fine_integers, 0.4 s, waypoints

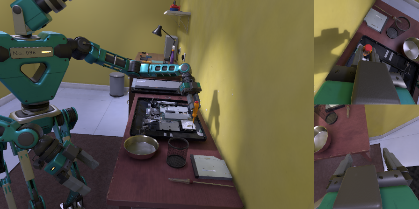R 581 -27 86, 48 57 -67, 72 -69 -6, 94. L 544 563 162, 65 -31 -70, -43 -90 0, 24. Camera 1057 -265 549, -63 68 -38, 71 70 8
58131,-2719,8559,-23789,-9833,-10172,9400,54379,56326,16220,26775,-6088,11310,2365

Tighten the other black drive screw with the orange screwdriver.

58160,-2715,8551,-23790,-9832,-10165,9400,54522,56198,16524,27661,-4328,11450,0
